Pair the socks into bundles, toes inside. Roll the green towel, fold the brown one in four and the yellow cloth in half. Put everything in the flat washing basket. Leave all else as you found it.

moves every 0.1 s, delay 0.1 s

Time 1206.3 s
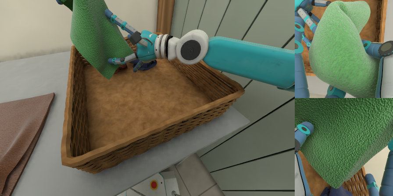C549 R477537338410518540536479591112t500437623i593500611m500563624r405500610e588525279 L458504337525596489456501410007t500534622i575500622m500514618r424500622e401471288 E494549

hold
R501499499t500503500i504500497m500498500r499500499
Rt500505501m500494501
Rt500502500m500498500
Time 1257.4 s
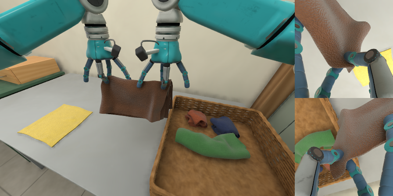C535 R511538326500600500501500600004t500490620i576500622m500508619r425500622e569505287 L465539336500600501499501400003t500509620i576500622m500493619r424500622e416511289 E503534

L501498499 B498491427
B498488425
R501499500500501500500 B498486424
B497483425
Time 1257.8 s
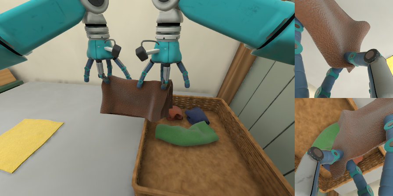C535 R511538326500600500501500600004t500490620i576500622m500508619r425500622e569505287 L465539336500600501498501400003t500509620i576500622m500493619r424500622e416511289 E503534

B496480429
B496477431
B497474434
B497472440
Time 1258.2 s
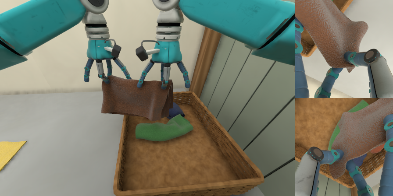C535 R511538326500600500501500600004t500490620i576500622m500508619r425500622e567505289 L465539336500600501499501400003t500509620i576500622m500493619r424500622e415511287 E503534

B498470448
B500468452
B501466463
B503464479
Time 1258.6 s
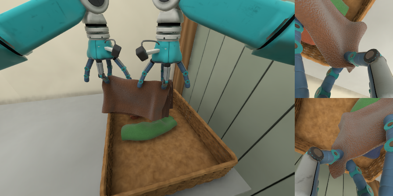C535 R511538326500600500501500600004t500490620i576500622m500508619r425500622e569505287 L465538336500600501498501400003t500509620i576500622m500493619r424500622e416511289 E503534

L498499499 B504464485
hold
R499498499
hold
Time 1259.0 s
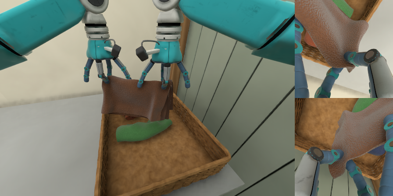C535 R511538326500600500501500600004t500490620i576500622m500508619r425500622e569505286 L465539336500600500499500400003t500509620i576500622m500493619r424500622e416511289 E503534

L499498498
hold
hold
hold
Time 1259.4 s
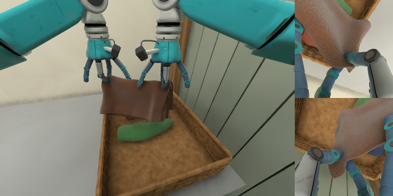C535 R511538326500600500501500600004t500490620i576500622m500508619r425500622e569505287 L465538336500600501499501400003t500509620i576500622m500493619r424500622e416511289 E503534

B500500500
hold
E498514
R498498498 L497498498 E494539
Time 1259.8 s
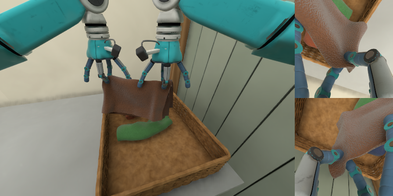C535 R511538326500600500501500600004t500490620i576500622m500508619r425500622e568505287 L465538336500600501499501400003t500509620i576500622m500493619r424500622e416511289 E503535

R497499501 L496500500 E490565
L499499499 E489576
R501498497 E491563
R503498498 L503498499
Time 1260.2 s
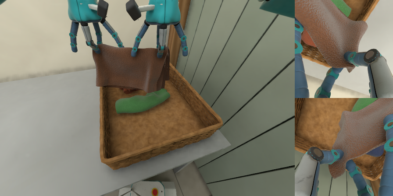C549 R506533329500600500497500600004t500490620i576500622m500508619r425500622e566500292 L460534337500600501503501400003t500509620i576500622m500493619r424500622e413506288 E501549

R502499500
hold
hold
hold
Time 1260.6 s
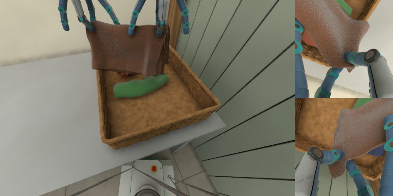C555 R506532330500600500496500600004t500490620i576500622m500508619r425500622e566498294 L459532338500600500504501400003t500509620i576500622m500493619r424500622e413504288 E500554

hold
hold
hold
L500498499
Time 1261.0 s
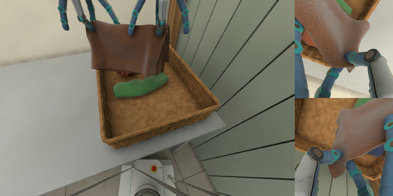C555 R506532330500600500496500600004t500490620i576500622m500508619r425500622e566498294 L459532338500600501504501400003t500509620i576500622m500493619r424500622e413504288 E500554

hold
hold
hold
hold
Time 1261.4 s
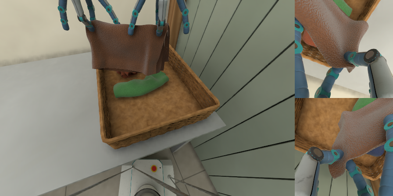C555 R506532330500600500496500600004t500490620i576500622m500508619r425500622e566498294 L459532338500600501504501400003t500509620i576500622m500493619r424500622e413504288 E500554

hold
hold
hold
hold
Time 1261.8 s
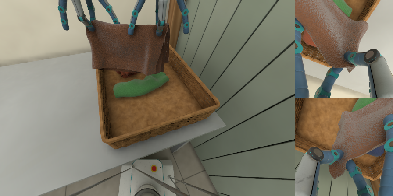C555 R506532330500600500496500600004t500490620i576500622m500508619r425500622e566498294 L459532338500600501504501400003t500509620i576500622m500493619r424500622e413504288 E500554

hold
hold
hold
hold
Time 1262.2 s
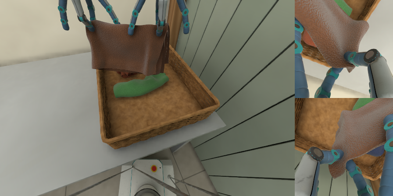C555 R506532330500600500496500600004t500490620i576500622m500508619r425500622e566498294 L459532338500600501504501400003t500509620i576500622m500493619r424500622e413504288 E500554

hold
hold
hold
hold
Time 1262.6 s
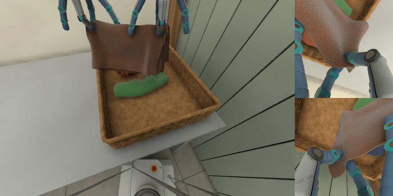C555 R506532330500600500496500600004t500490620i576500622m500508619r425500622e566498294 L459532338500600501504501400003t500509620i576500622m500493619r424500622e413504288 E500554

hold
hold
hold
hold
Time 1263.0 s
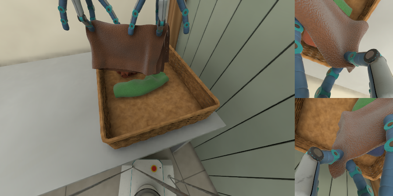C555 R506532330500600500496500600004t500490620i576500622m500508619r425500622e566498294 L459532338500600501504501400003t500509620i576500622m500493619r424500622e413504288 E500554

hold
hold
hold
hold
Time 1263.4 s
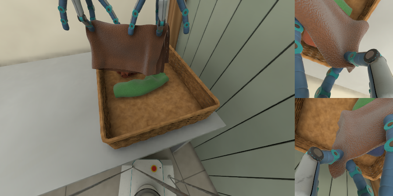C555 R506532330500600500496500600004t500490620i576500622m500508619r425500622e566498294 L459532338500600501504501400003t500509620i576500622m500493619r424500622e413504288 E500554

hold
hold
hold
hold
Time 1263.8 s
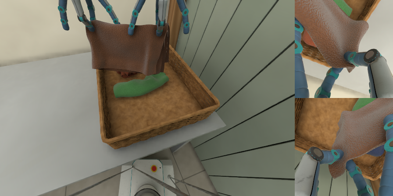C555 R506532330500600500496500600004t500490620i576500622m500508619r425500622e566498294 L459532338500600501504501400003t500509620i576500622m500493619r424500622e413504288 E500554

hold
hold
hold
hold
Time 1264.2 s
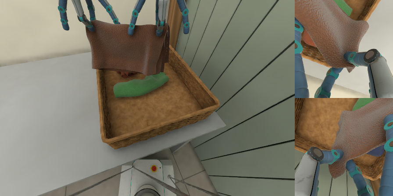C555 R506532330500600500496500600004t500490620i576500622m500508619r425500622e566498294 L459532338500600501504501400003t500509620i576500622m500493619r424500622e413504288 E500554

R509499495499497500500e512498501 L509499488499496500500e500501499
R519499492499494500500e524496502 L518499478499492500500e501501499
R524500491499492500500e529495502 L522500474498491500500e501501500
R522501490498492500500e527494501 L521501475498491500500e502501500
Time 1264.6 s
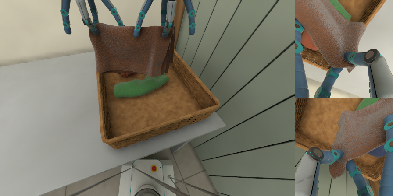C555 R512532328500600499488501599004t500490620i576500622m500508619r425500622e574497295 L465532331500600499513499401003t500509620i576500622m500493619r424500622e413505288 E500554

R519502491498493500500e525492501 L519502476498491500500e501499501
R518503492498493500500e524491500 L518502477498491500500e500496502
R517503491498492500500e522491500 L517503478498491500500e500497502
R516503491498492500500e520490500 L516503479498491499500e501498501
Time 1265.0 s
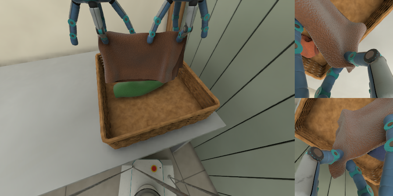C555 R520534324501600496477504597004t500490620i576500622m500508619r425500622e584493295 L473534321500600496526496404003t500509620i576500622m500493619r424500622e414504289 E500554

R514504491498492500500e518489500 L514504480498491499500e501499501
R511504491497492500500e515489500 L512504481498491500500e501498501
R510505491497494500500e511495499 L512505481498492500500e500497501
R509506492497496500500 L511506481497494499500e500497502
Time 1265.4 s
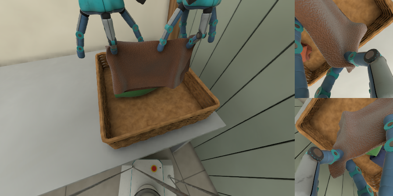C555 R525536321502600493468507594004t500490620i576500622m500507618r425500622e590490295 L478536314501600493537493407003t500509620i576500622m500493619r424500622e414503289 E500554

R509509492496497499500 L511508482496495499500e499498501
R508510492496497499500 L510510483496495499500e500498501
R508511492496496499500 L510512483497495499500e499498501
R507513492497496499500 L509513484497495499500t500482487e499498501
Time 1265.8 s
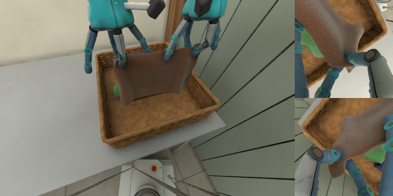C555 R529541318503599487462513592004t500490620i576500622m500507618r425500622e593492293 L484542305503599487545487412003t500509620i576500622m500493619r424500622e414502290 E500554

R506514492497497499500m500477482 L508513485496495499500e499499500
R505514492496497499500 L506513487496495499500e500504498
R504513493496496499500 L505514489496495499500m500524481e501509495
R504514494497497499500 L504515490496495499500
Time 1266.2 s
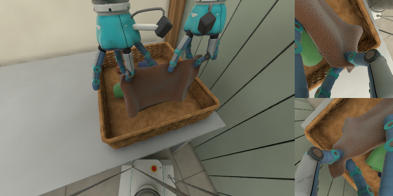C555 R532548315506598482458519589004t500490620i576500622m500507618r425500622e594495292 L487548300506598482551482416003t500509620i576500622m500493619r424500622e415503289 E500554

R503514494496498498500 L503514491496497498500
R502514494495499498500 L503514493495499498500
R501514495495500498500t500519487 L502515494495499498500
R502516495495501498500 L501516495495499498500
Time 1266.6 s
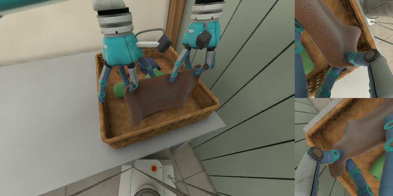C555 R533554313508597476457525587003t500490620i576500622m500507618r425500622e593497291 L488554297508597476553475419003t500509620i576500622m500493619r424500622e415507287 E500554

R502516495495501498500 L501516495495500498500
R501516495495500498500 L501516495494500498500t500481487
R501517496495500498500 L501517496494500498500
R501516497495501498500 L500516498495500499500
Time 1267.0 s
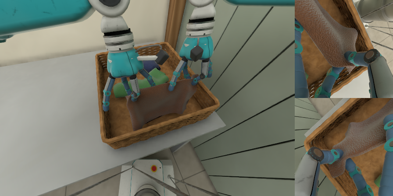C555 R533563311511594467459534585003t500490621i576500622m500507618r425500622e588501290 L489563295512594467553466422003t500510621i576500622m500494619r424500622e416512284 E500554

R501509498 L500510499
R500502499499500500500
L500499498500500499500
hold
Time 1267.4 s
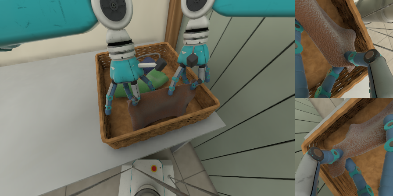C555 R534566310512593465460537584003t500490621i576500622m500507618r425500622e587503290 L489566295512593465552464423003t500510621i576500622m500494619r424500622e417513283 E500554

hold
L500498500
hold
hold
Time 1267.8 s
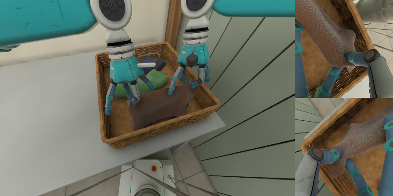C555 R533565311512593465460537584003t500490621i576500622m500507618r425500622e587503290 L489565295513593465552464423003t500510621i576500622m500494619r424500622e416513283 E500554

L499498500
hold
hold
hold
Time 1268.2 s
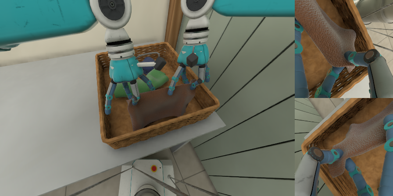C555 R533565311512593465460537584003t500490621i576500622m500507618r425500622e587503290 L489565295513593465552464423003t500510621i576500622m500494619r424500622e416513283 E500554

hold
hold
hold
hold
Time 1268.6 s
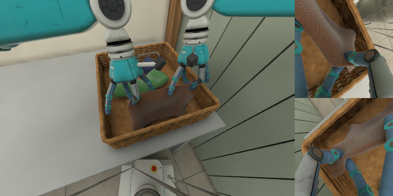C555 R534565311512593465460537584003t500490621i576500622m500507618r425500622e587503290 L489565295513593465552464423003t500510621i576500622m500494619r424500622e416513283 E500554

hold
hold
hold
hold
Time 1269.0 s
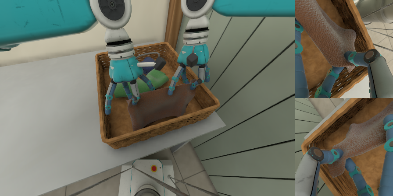C555 R534565311512593465460537584003t500490621i576500622m500507618r425500622e587503290 L489565295513593465552464423003t500510621i576500622m500494619r424500622e416513283 E500554

hold
hold
hold
hold
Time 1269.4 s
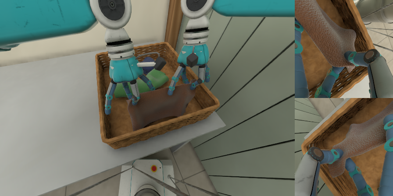C555 R534565311512593465460537584003t500490621i576500622m500507618r425500622e587503290 L489565295513593465552464423003t500510621i576500622m500494619r424500622e416513283 E500554

R500502499499500499500 L500502499499500500500
R500506500 L500506500
R500508501498500500500 L499508501498500500500
R499508501498499500500 L499508501
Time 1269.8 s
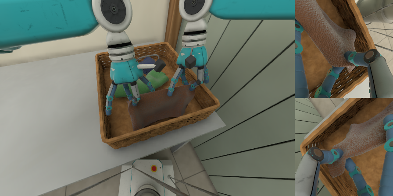C555 R534568311512592463460539583003t500490621i576500622m500507618r425500622e585504290 L488568296513592463552462423003t500510621i576500622m500494619r424500622e417513283 E500554

R499507502 L499507502499500499500
R499507503499500499500 L498507502499500499500
R499507503 L498507503498500499500
R498507503499500499500 L498507503
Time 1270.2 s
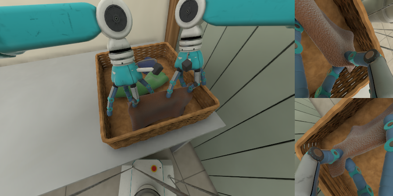C555 R533572312513591461461541582003t500490621i576500622m500506618r425500622e582505290 L488572297514591461551460424003t500510621i576500622m500494619r424500622e418514282 E500554

R498506504499499500500 L498506505499499500500
R498506506499498501500 L497506506
R497506507500498501500 L497506507
R496506508500498501500 L497506508
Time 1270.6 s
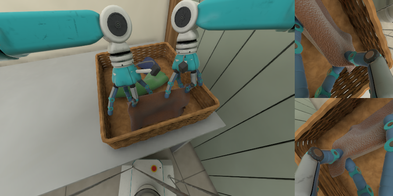C555 R532575315514591460459542581003t500490621i576500622m500506618r425500622e578505290 L487575299514591460552459425003t500510621i576500622m500494619r424500622e419515282 E500554

R496506510500498501500 L496506509
R496506510500497501500 L495506510500499500500
R496506510500497501500 L495506510
R496507509500498501500 L496507509501499501500
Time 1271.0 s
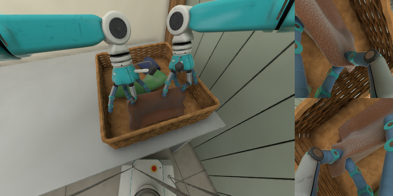C555 R530578319514591460456542579003t500490621i576500622m500506618r425500622e571505291 L485578304514590460553459426003t500510621i576500622m500494619r424500622e421515283 E500554

R497507508501498501500 L497507509
R497507508503497502500 L497508508502499502500
R497508508503497502500 L496508508503499502500
R496508508503497502500 L496508508504499502500m500524481
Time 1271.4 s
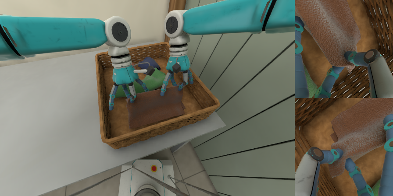C555 R528582324513592463452538579003t500490621i576500622m500506618r425500622e563505290 L483582308513592463554462425003t500510621i576500622m500494619r424500622e423514283 E500554

R497508508503497502500 L496508508504498501500
R497509508503497502500 L496509507503498501500
R497509508503497502500 L497509507503499501500
R497508507503497502500 L497509507503499502500
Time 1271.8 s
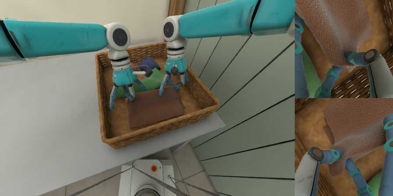C555 R527586327512593467448535578003t500490621i576500622m500506618r425500622e557505290 L482586312512594467557466425003t500510621i576500622m500494619r424500622e424514283 E500554

R497508507503498502500 L497508507503499502500
R498508506504498502500e469497494 L497508506503498502500
R498507505505497502500e483500496 L497507506504498502500
R498507505505496502500e498503498 L497507505506499502500
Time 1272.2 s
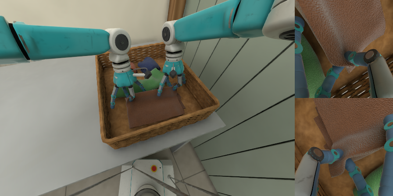C555 R526591331510596473444528578003t500490621i576500622m500506618r425500622e545504287 L481591316510596472559472425003t500510621i576500622m500494619r424500622e427515283 E500554

R498507505505497503500e503504499 L498506505506499502500
R498507506506497503500e506504500 L498506505506498502500
R498506505506497503500e512506502 L498506504506498502500
R499506504505497503500e516506501 L498506503506498502500
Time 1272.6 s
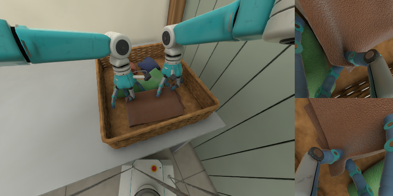C555 R525594333507598480439521577003t500490621i576500622m500507618r425500622e546505287 L480594318507598480561479424003t500509621i576500622m500493619r424500622e427515283 E500554

R500503502504498502500 L499503502
L499500501501500501500
R500499499
hold
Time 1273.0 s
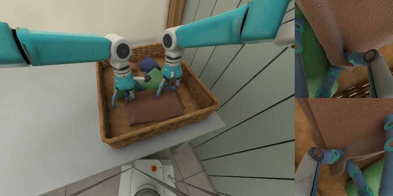C555 R524595334506599484437516576003t500490621i576500622m500507618r425500622e552507288 L480595319506598484562484423003t500509621i576500622m500493619r424500622e427516282 E500554

hold
L500499499t500482487m500523481
Lt500483489m500521484
Lt500484490m500520485
Lt500489493i505500497m500515490r495500497
Lt500500499i513500493m500500499r488500493
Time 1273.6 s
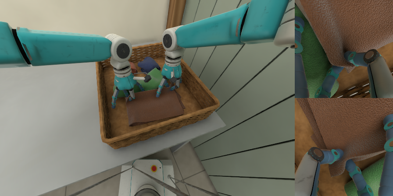C555 R524595334506599484437516576003t500490621i576500622m500507618r425500622e552507287 L480595319506598484562484423003t500509621i576500622m500493619r424500622e427516282 E500554

Lt500509502i515500491m500489503r485500491
Lt500510502m500487503r485500490
Lt500509502i510500492m500487504r489500492
Lt500504501m500493502
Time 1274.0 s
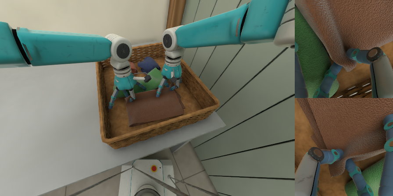C555 R524595334506599484437516576003t500490621i576500622m500507618r425500622e552507287 L479595319506598484562484423022t500518623i590500614m500483622r408500612e427516282 E500554

Lt500500501m500498501
Lt500503500m500497500
hold
L500498499
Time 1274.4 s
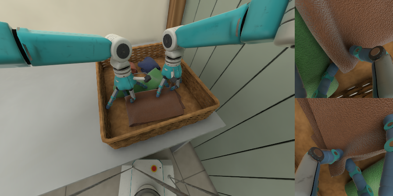C555 R524595334506599484437516576003t500490621i576500622m500507618r425500622e552507287 L479595319506598484562484424029t500521624i595500609m500479623r404500609e427516282 E500554

hold
L500498499
L500496499
L500493499
